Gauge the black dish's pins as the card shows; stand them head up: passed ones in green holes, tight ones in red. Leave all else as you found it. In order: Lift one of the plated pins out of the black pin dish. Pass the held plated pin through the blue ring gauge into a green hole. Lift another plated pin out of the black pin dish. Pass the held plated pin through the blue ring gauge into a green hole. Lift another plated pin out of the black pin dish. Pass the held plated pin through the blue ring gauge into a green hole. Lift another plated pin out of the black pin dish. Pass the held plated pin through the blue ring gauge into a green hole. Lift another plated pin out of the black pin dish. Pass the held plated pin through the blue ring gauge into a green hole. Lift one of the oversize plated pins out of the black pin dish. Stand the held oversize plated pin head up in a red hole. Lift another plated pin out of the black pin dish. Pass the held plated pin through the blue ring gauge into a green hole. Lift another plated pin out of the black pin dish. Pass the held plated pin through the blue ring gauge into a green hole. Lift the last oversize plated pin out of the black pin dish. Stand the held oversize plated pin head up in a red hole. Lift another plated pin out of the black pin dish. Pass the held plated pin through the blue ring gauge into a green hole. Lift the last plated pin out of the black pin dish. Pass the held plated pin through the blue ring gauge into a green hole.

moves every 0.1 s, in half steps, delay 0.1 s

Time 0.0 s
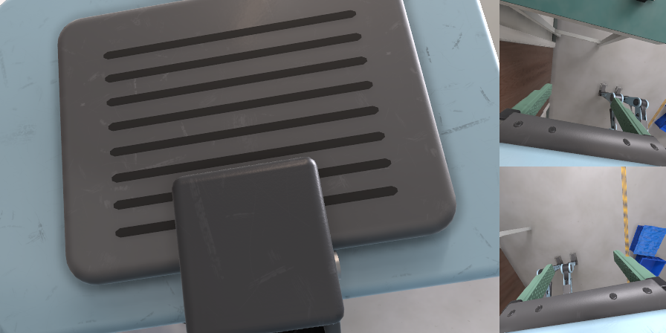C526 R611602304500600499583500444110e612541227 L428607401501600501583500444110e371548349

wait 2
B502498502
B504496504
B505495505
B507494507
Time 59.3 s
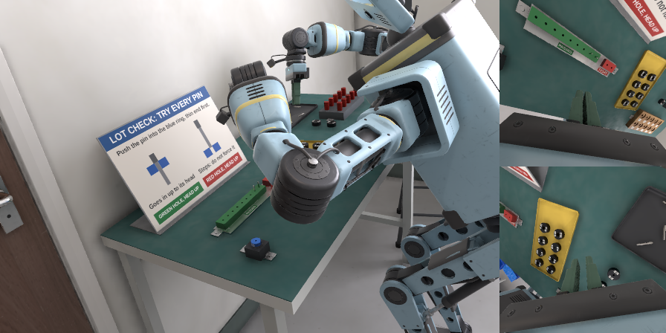C526 R521617603489594467473529592013e599582644 L494608483508597524525474593003e511583401

R493516549528414514500e485498492 L462516388480498504500
R493514549527412512500e485496492 L461514386481496506500
R494514546526410510500e492494494 L462512388481496506500
R495514548525410507500 L465522398483498506500e551484475
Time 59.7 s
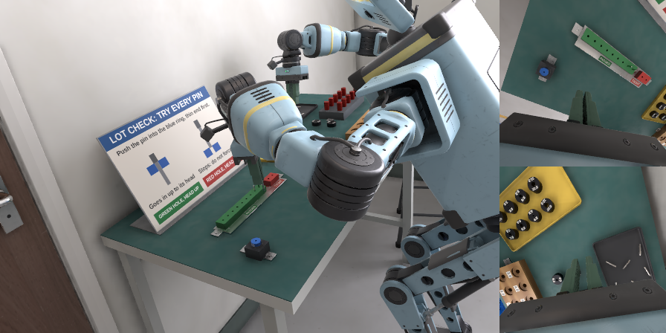C526 R520620614494598481419507559013e596581642 L486611459504599511524489596003e526577391

R493514549524410503500 L470544413487498504500e543488482
R493534544521420500500 L478556440490498503500
R492560534516436499500 L491554471494500502500
R497578522510460497500 L499538496
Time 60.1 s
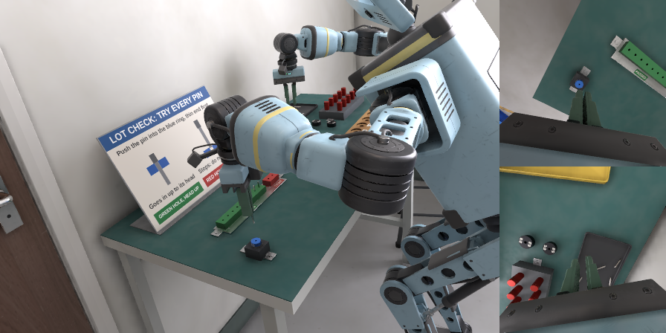C526 R519624624499600496400499499013e594581641 L480619440501600501523499597003e535574387

R499568511504482499500 L501518504
R499544503
hold
R499504498
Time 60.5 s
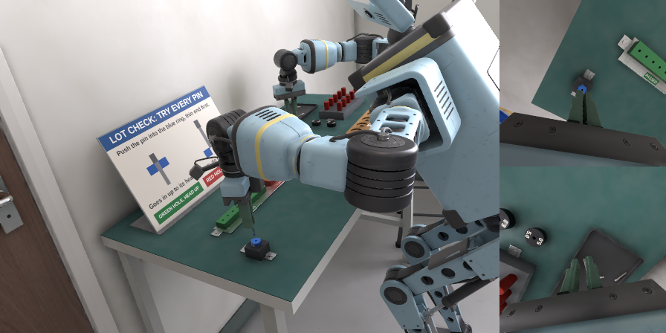C526 R518638627500600500402500480013e593587641 L479625440500600500523500597003e536573387

hold
hold
R497504511500502500500 L500512500
R494508519500504500500 L500524500
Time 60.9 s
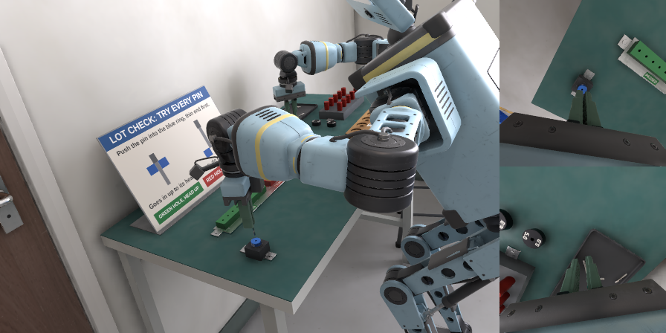C526 R518639627500600500402500481013e593587641 L479625440500600500523500597003e536573387

R496512514 L500524500
R497510505500502500500 L500520500
R501512502 L500512500
R500514500
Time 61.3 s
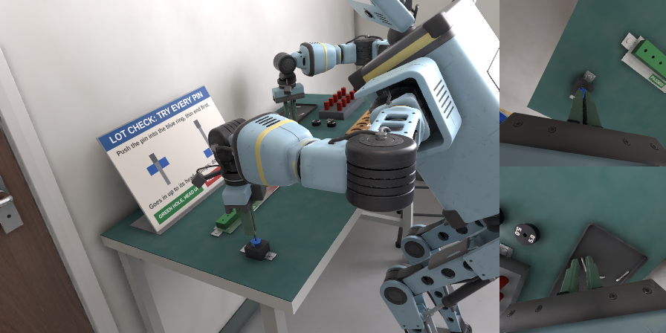C526 R517641629500600500401500483013e593588641 L479630440500600500523500597003e536573387

R500516500
R500512500e500498500
R500508500
hold
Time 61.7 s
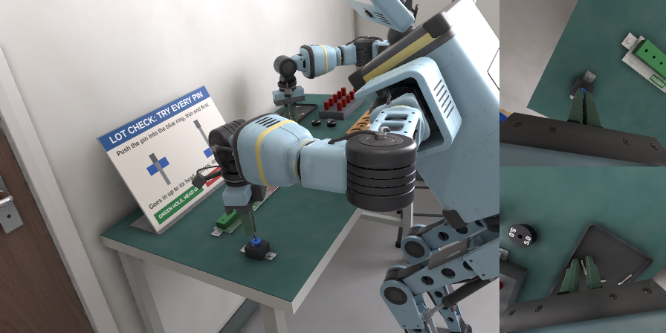C526 R517644629500600500401500483013e593589641 L479630440500600500523500597003e536573387

hold
R500502500 L498514501
R500500500500500500487 L498526501
L500526500
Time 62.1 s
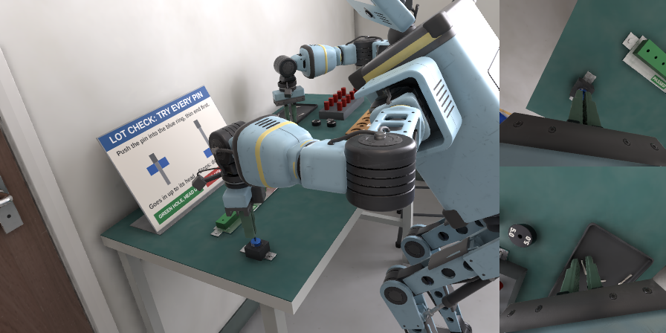C526 R517644629500600500401500483013e593589641 L479632440500600500523500597003e536573387

L500516500
L500508500
hold
hold
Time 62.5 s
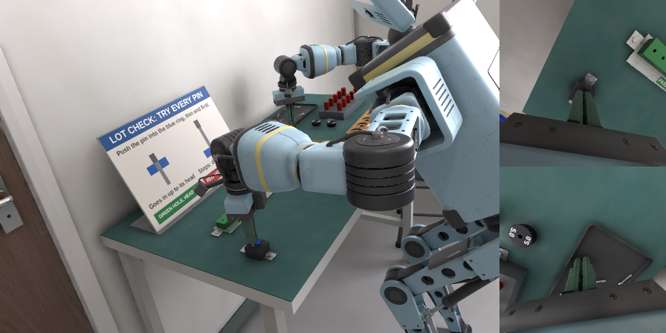C526 R517644629500600500401500483003e593589641 L479634440500600500523500597003e536573387

hold
hold
hold
R500470500 L500490500
R501440497498504501500 L500476500
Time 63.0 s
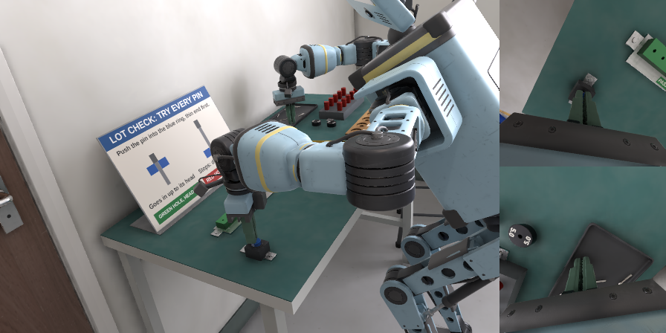C526 R517643629500600500401500483003e593589641 L479634440500600500523500597003e536573387

R502412487494522502500 L499464498e500506500
R506406473488546502500 L500460500
R508428460484570501500e508472504 L500456500
R509462451477588499500e515488508 L500456506
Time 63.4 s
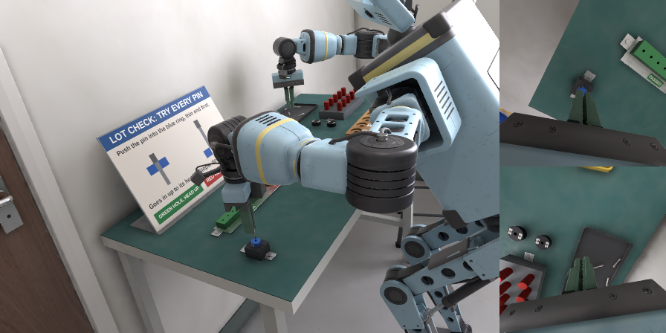C526 R518625625498600494400498507003e593583641 L479627440500600500523500597003e536573387

R508482447473596496500 L497472537500496500500
R507482445472598490500 L495488569500494500500
R508484447470596486500 L492498593498492501500
R510482446470596485500e520502510 L490498606500490500500
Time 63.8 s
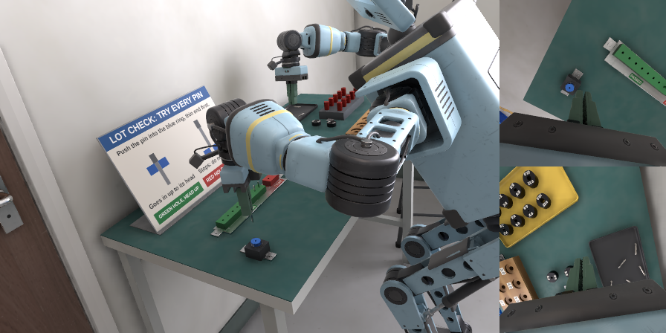C526 R520620614493597479428510569003e596582643 L479621449500600500520500598003e530575389

R510482446468596479500e518498509 L493498614500490500500
R509480444465594476500e515500508 L493498614501490502500
R509480444464592472500e513502506 L493498614501490502500
R509482449465588469500e513502506 L492500612500490500500
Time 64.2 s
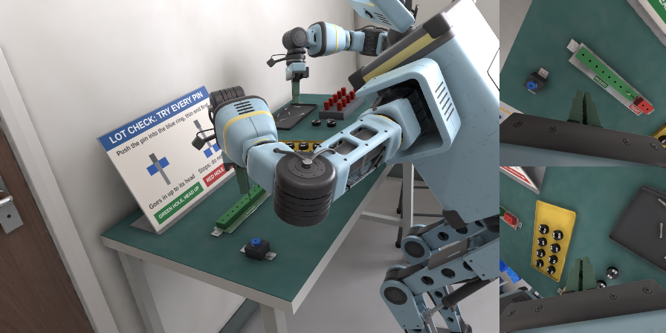C526 R522616602488592462493537593003e600582644 L477621474500600500512500599003e509585403

R507484458470574472500e513500506 L492508606500492500500e434528589
R506488467476556476500 L494520592500492500500e450514579
R504492480485532486500 L497532556e477504539
L500540519e497504505
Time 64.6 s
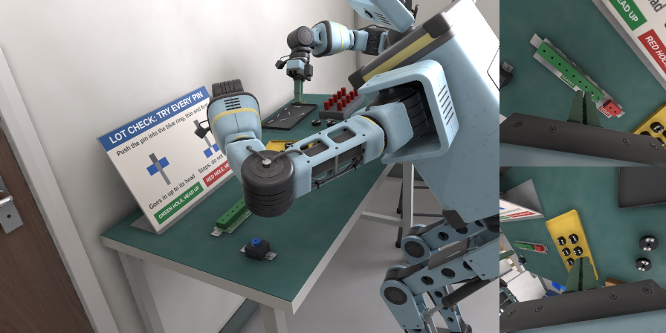C526 R523613593484586451544550575003e602582646 L476624495500600499506501600003e494591422

L498526501
hold
hold
R500500500 L502500499
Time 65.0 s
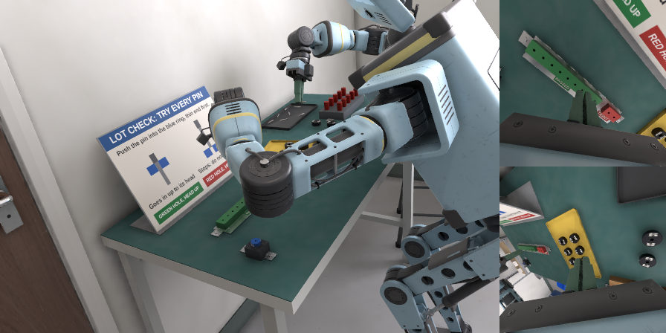C526 R523613593483585451546551573003e603582646 L476628496500600500506500600003e494592423

L502502499
L500512500
L500522500
L500524500
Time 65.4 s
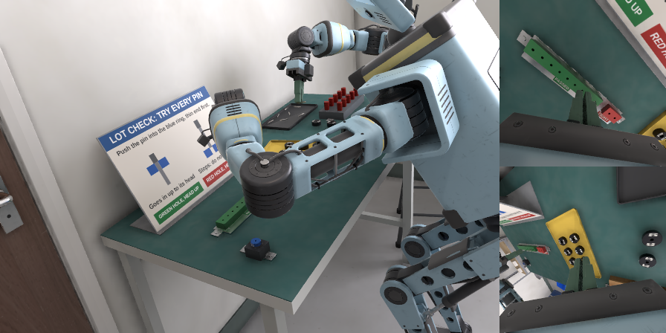C526 R523613593483586451545551573003e603582646 L476630496500600500506500600003e494592423

L500518500
L500510500
hold
hold
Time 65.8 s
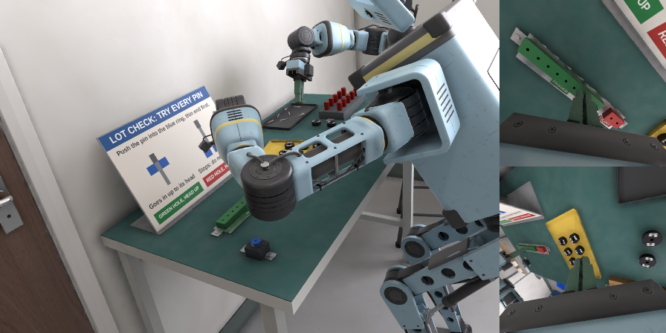C526 R523613593483586451545551573003e603582646 L476633496500600500506500600003e494594423

L501508502
L500516500500500500510
L500514500500500500509
hold
hold
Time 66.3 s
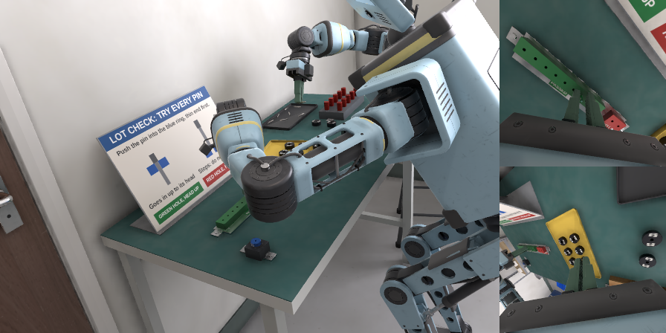C526 R523613593483586451545551573003e603582646 L476635496500600500506500600013e495594422

R501500497499504498500 L500496500
R503496489491520490500 L500478500
R505490475481538481500 L501456502
R506486467474552471500 L508432510504500501500
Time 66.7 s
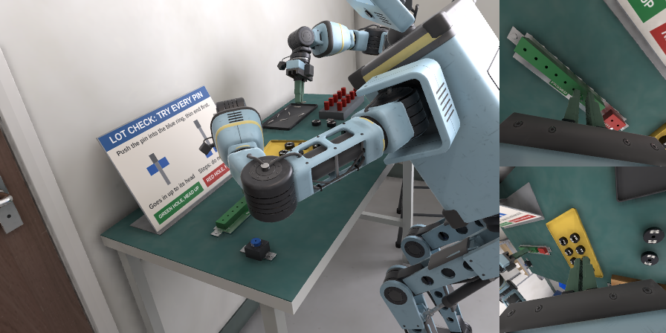C526 R523612592483585450551551569003e603582646 L476634496500600500506500600012e494594423

R508484460469560464500 L518420524508502498500
R509484455466564459500 L538428551517506494500
R508482453462564455500e512492505 L556446576525510492500e482490535
R509482455462562454500 L565456590529512493500e481494540
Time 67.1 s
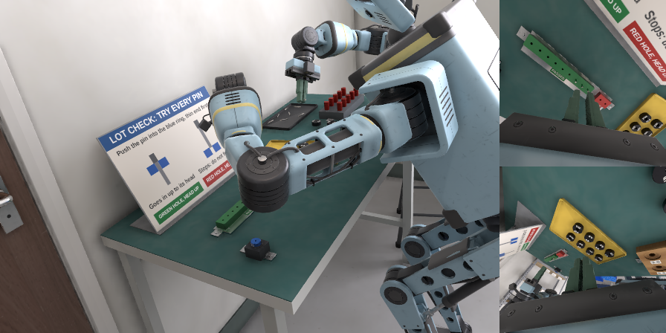C526 R525609583480577440585544528003e605582647 L480618502502600507508493599012e492591427

R509484455464560453500 L568456594531512492500e481500544
R502496449466552454500 L568458594531512492500e481502550
R497506444471542461500 L568458594532512494500
R494518449484524476500 L568456594532512494500
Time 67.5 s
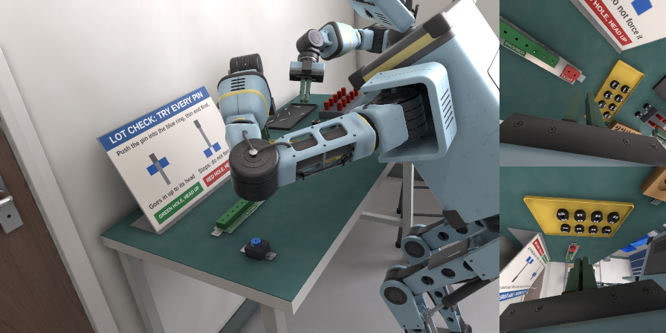C526 R526606573477567430597512480003e606581647 L495609522509596528516471594012e488590437

R493522465495510491500 L568454594534510493500
R494514483 L568456592534510495500
L568460592532510496500
L559480592527508498500
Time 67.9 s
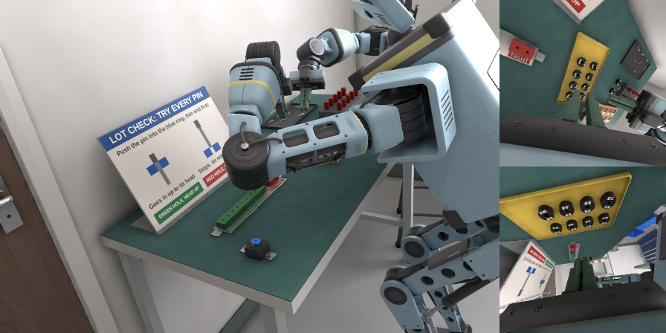C526 R525610565476565428595500468003e603582646 L510599542516586549521449583012e484591450

L551504586522506497500e498518564
L534524565514504498500e502520544
L517532539
L505522515
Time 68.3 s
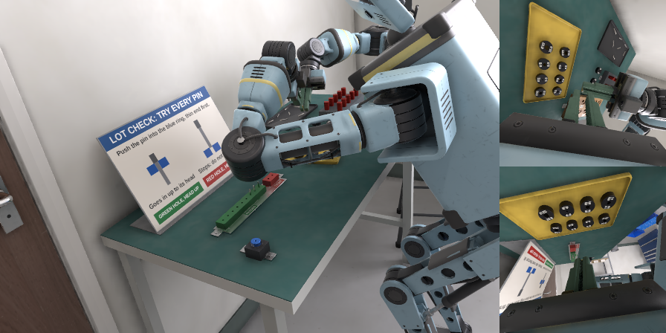C526 R525610565476565428595500468003e603582646 L521598559520577561524436573012e483594464

R500502500 L501508504
hold
hold
L502512506
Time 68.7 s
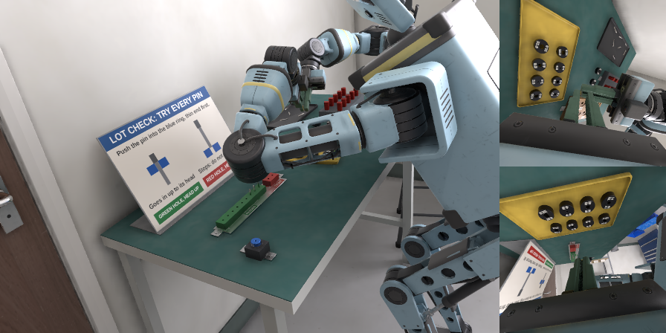C526 R525610565476565428595500468003e603582646 L522601561520576561524436573012e484596465

L502522514
L504518513
L502510506498500501500
hold
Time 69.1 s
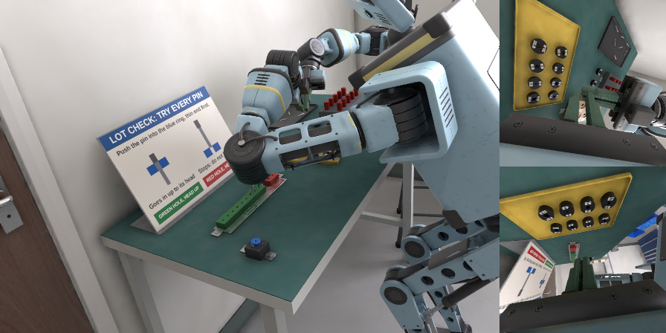C526 R525610565476565428595500468003e603582646 L522604564520577561524436573012e484598467

L500500500
L500500500500500500488
hold
hold
